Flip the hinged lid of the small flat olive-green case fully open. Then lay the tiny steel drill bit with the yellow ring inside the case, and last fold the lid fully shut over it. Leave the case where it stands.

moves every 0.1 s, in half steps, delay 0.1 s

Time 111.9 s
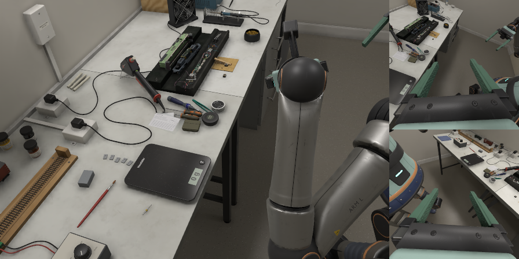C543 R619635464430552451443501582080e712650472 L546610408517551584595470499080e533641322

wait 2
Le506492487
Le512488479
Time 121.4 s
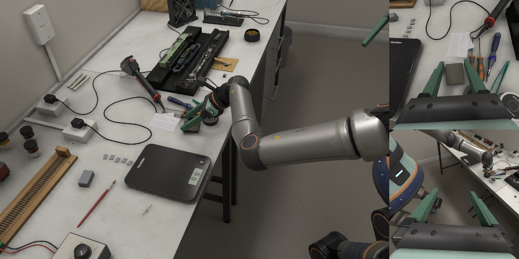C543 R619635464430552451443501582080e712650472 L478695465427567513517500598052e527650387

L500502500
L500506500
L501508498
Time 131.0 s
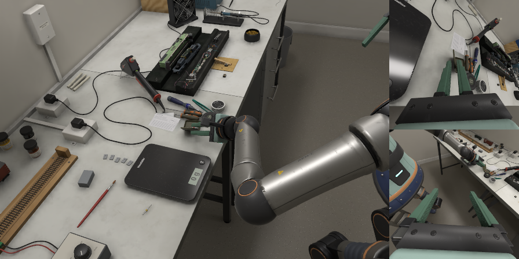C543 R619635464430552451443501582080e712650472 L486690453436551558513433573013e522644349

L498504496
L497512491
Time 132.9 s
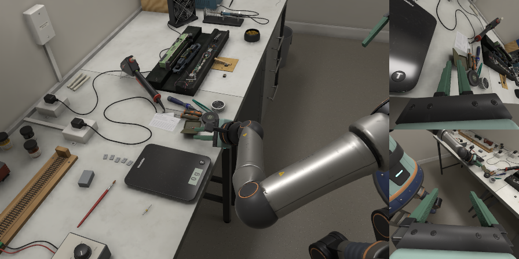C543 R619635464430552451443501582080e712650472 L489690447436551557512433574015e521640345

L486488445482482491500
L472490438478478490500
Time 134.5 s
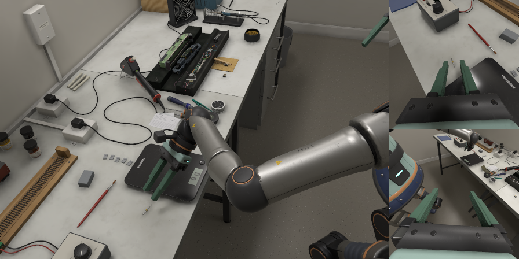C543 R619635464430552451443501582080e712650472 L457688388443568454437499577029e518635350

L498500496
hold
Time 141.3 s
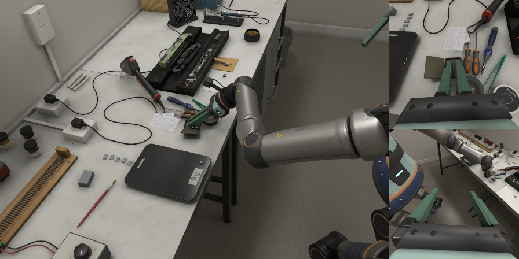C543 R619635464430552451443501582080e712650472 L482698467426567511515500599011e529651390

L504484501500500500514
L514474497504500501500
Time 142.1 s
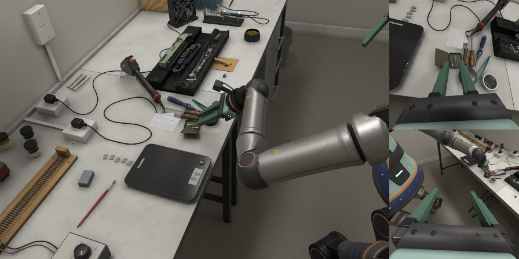C543 R619635464430552451443501582080e712650472 L491689460430563532514469594025e524651370

L506504444557500490500
L505506460542500492500
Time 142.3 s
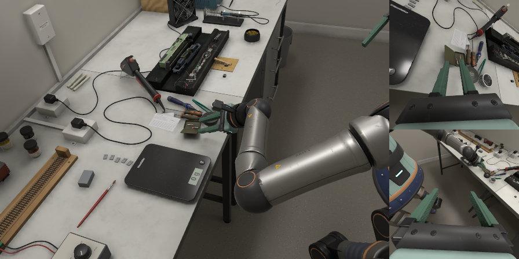C543 R619635464430552451443501582080e712650472 L492689451433555550513442580025e522644349

L503504471529500493500
L500502486514500497500
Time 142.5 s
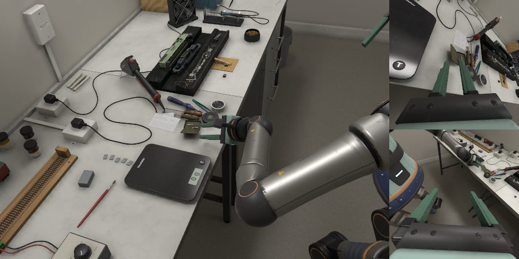C543 R619635464430552451443501582080e712650472 L493690447435549557511431571025e522641344

hold
hold
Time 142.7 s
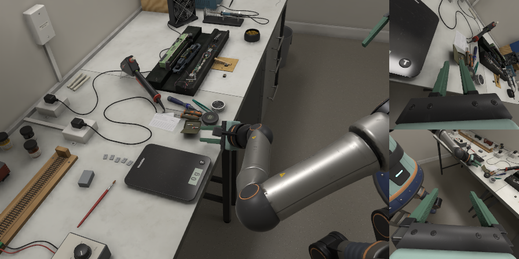C543 R619635464430552451443501582080e712650472 L493689446435547560511428568025e522641343

hold
hold
L492506509500500500493
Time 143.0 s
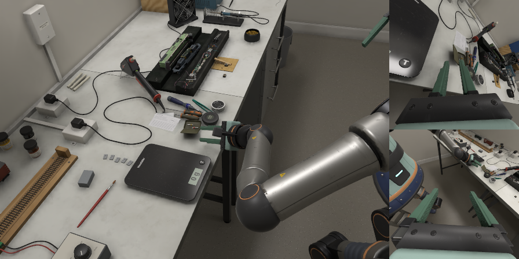C543 R619635464430552451443501582080e712650472 L493690446435547559511428569025e522641343

L483512518
L477516523501500498500
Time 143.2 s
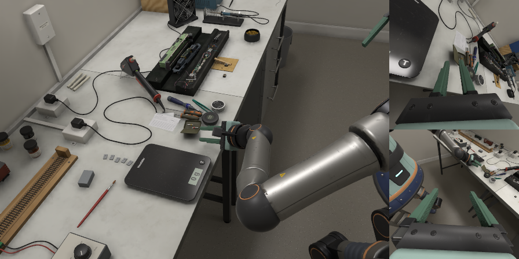C543 R619635464430552451443501582080e712650472 L491690448435547559511428569018e522643345

L473516526
L478514522
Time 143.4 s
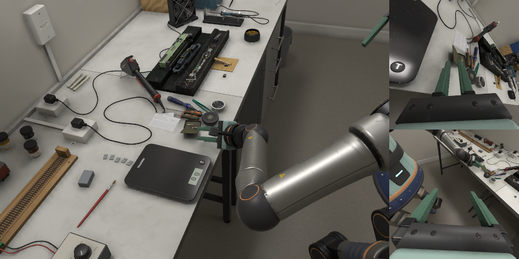C543 R619635464430552451443501582080e712650472 L489692450435547560510428568018e523645347

L486508514
L493500510502500501497
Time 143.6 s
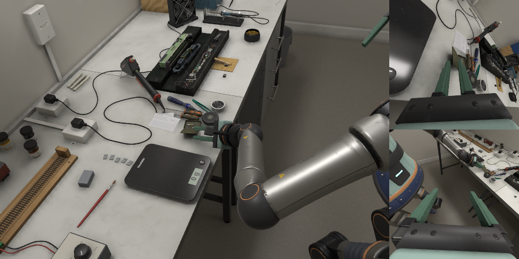C543 R619635464430552451443501582080e712650472 L487694452435547560510428568018e523646348

L498494506
L501490506500500500497
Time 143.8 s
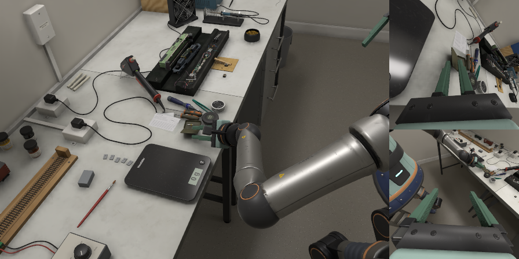C543 R619635464430552451443501582080e712650472 L486693453435547560510427568015e523647349

L501488506500500500486
hold
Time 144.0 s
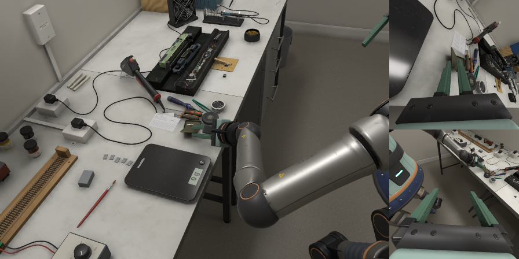C543 R619635464430552451443501582080e712650472 L486692454435547560510427568009e523646349

hold
hold
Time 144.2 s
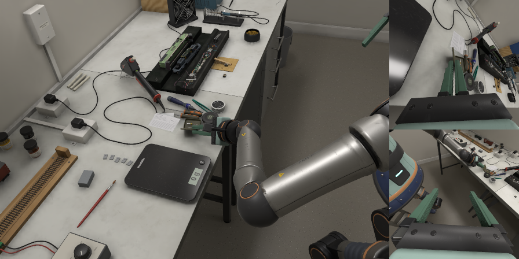C543 R619635464430552451443501582080e712650472 L486692454435547560510427568004e523646349

L500498500497500501500
L501496503489500502500
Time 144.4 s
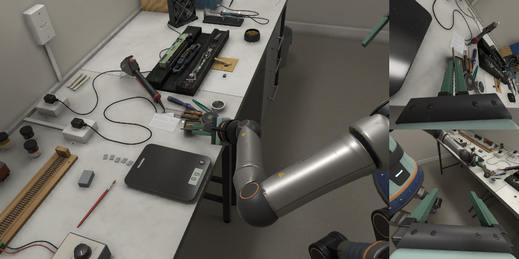C543 R619635464430552451443501582080e712650472 L486692454435547560510427568003e523646349

L501496506479500503500
L501494506471500504500
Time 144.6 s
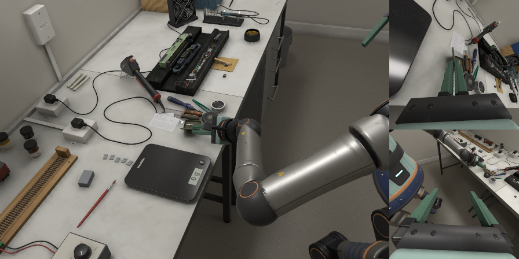C543 R619635464430552451443501582080e712650472 L486691454435548558511430570003e522646350

L498492506465500506500
L500494507463500504500
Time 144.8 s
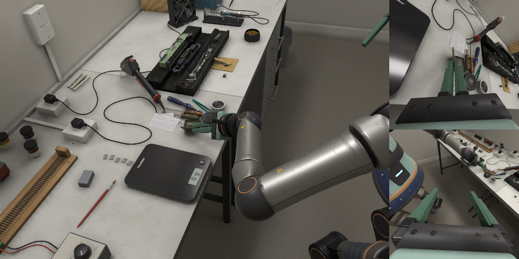C543 R619635464430552451443501582080e712650472 L486691455434553553512438577003e522646353

L500494507463500504500
L500494507465500506500
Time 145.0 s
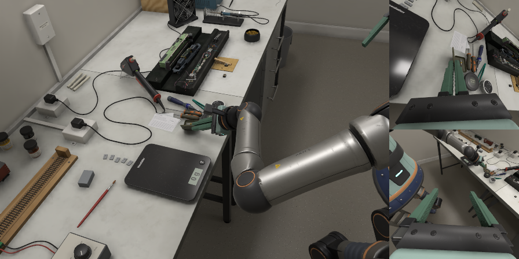C543 R619635464430552451443501582080e712650472 L486690456433560543513452587003e521647361

L500494507465500506500
L500496507464500507500
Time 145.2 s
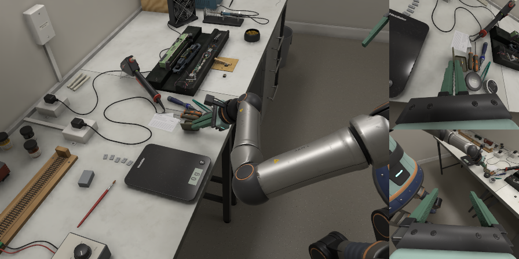C543 R619635464430552451443501582080e712650472 L486689457431564535514464592003e522648366

L500496507464500507500
L500496507463500504500
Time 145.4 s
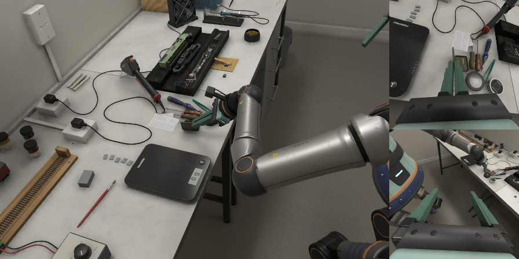C543 R619635464430552451443501582080e712650472 L486689457430566526514478596003e523648373

L499496509463500504500
L501498510465500506500
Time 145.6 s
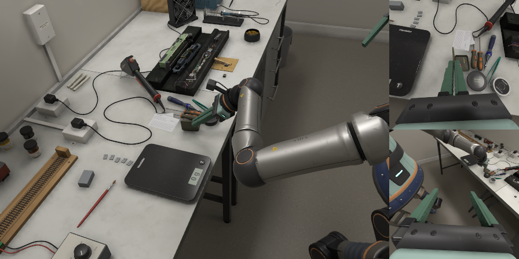C543 R619635464430552451443501582080e712650472 L486689458429568518515488598003e523648376

L502500508465500506500
L500500507465500506500
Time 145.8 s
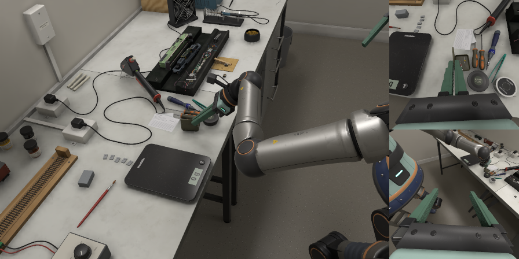C543 R619635464430552451443501582080e712650472 L487689459427568507515505599003e525648385

L499498509464500507500
L501500510465500506500
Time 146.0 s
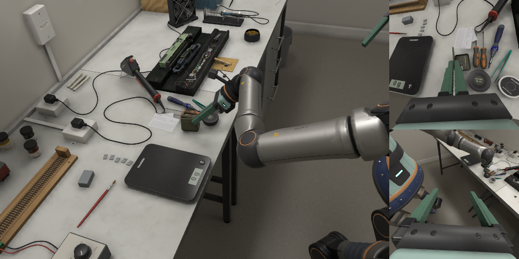C543 R619635464430552451443501582080e712650472 L486689460426567497514519597003e528647392

L501502510465500506500
L501502510465500506500
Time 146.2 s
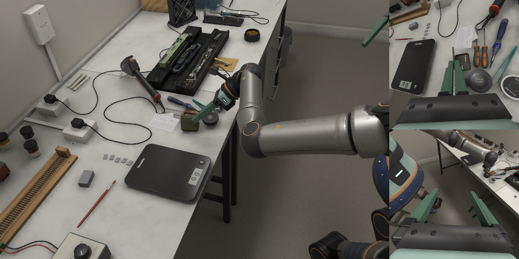C543 R619635464430552451443501582080e712650472 L487689461425565488514533594003e531646399

L502504511465500506500
L502506511465502506500
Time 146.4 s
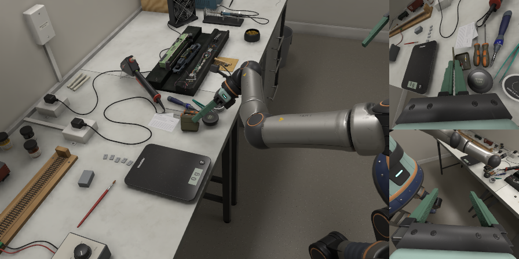C543 R619635464430552451443501582080e712650472 L487689462423561480513545588003e535645405

L502506508468502505500
L501502506479500503500
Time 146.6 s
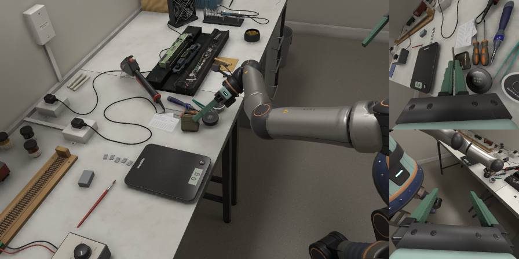C543 R619635464430552451443501582080e712650472 L487690463422557474512554583003e537645408

L501500503494500501511
hold
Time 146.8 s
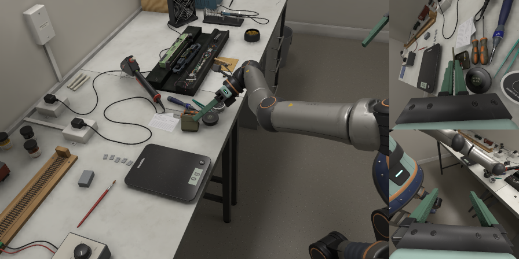C543 R619635464430552451443501582080e712650472 L487690463422554469511562578003e541644413

hold
L500502500500500500500
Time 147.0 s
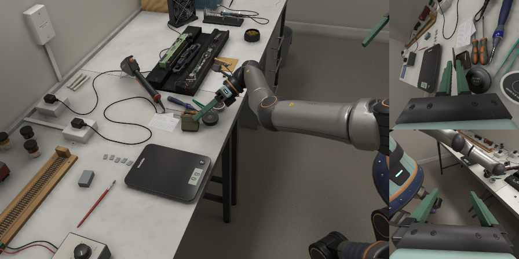C543 R619635464430552451443501582080e712650472 L487690463422554469512562578014e541644412

L502500501
L516488506
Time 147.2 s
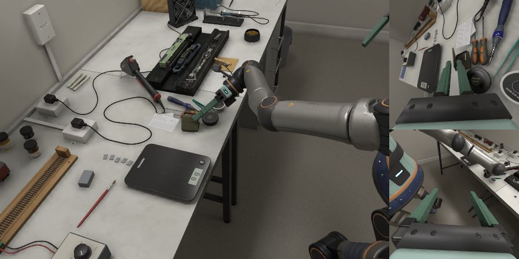C543 R619635464430552451443501582080e712650472 L487690463422554469511562578014e541644413

L527476506503500499500
L523470498519500496500
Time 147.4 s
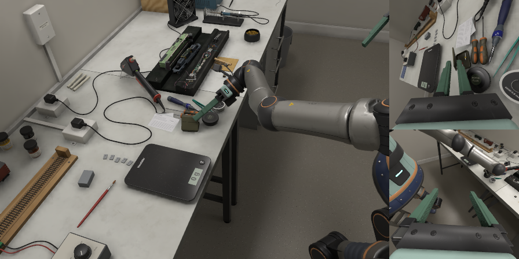C543 R619635464430552451443501582080e712650472 L488689464421554469512562578014e541644413

L508472484538500494500
L485486476550500493500
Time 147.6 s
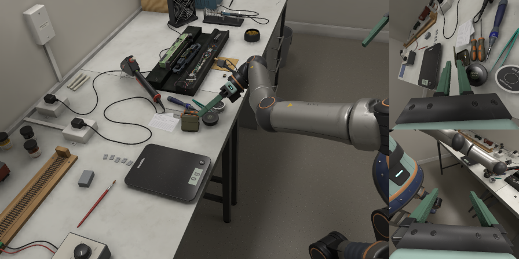C543 R619635464430552451443501582080e712650472 L491685464422558475513553584014e535644405

L466502475556498492500
L461512483549498492500
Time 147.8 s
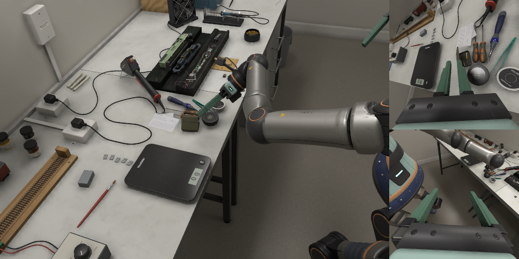C543 R619635464430552451443501582080e712650472 L489684461424564487514535592014e529646395

L465516491538500494500
L478518500525500495500
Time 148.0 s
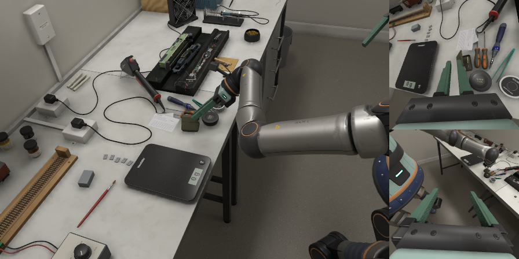C543 R619635464430552451443501582080e712650472 L485685460426567498514518597014e526646388

L487518506518500498500
L494516513518500498500
